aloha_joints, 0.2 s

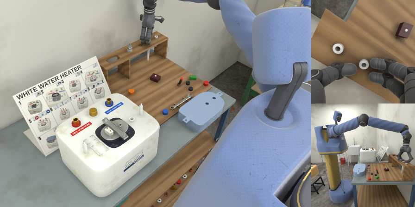R joints 105 27 -135 47 -69 35 -12, 1012 -491 165, 0 0 -100, -55 84 0, 24, tips 0 -24 159, 15 22 160, -15 23 160. Torso joints 705. Base. Camera -83 527 1113, 50 -51 -70, -67 -74 7
[1.829, 0.476, -2.363, 0.822, -1.202, 0.608, -0.210, 0.16, 0.000, -0.024, 0.159, 0.015, 0.022, 0.160, -0.015, 0.023, 0.160, 0.705, 0.000, 0.000, 0.000]

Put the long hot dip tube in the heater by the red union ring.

[1.830, 0.477, -2.362, 0.823, -1.202, 0.607, -0.210, 0.12, 0.000, -0.019, 0.159, 0.015, 0.017, 0.160, -0.015, 0.018, 0.160, 0.705, 0.000, 0.000, 0.000]
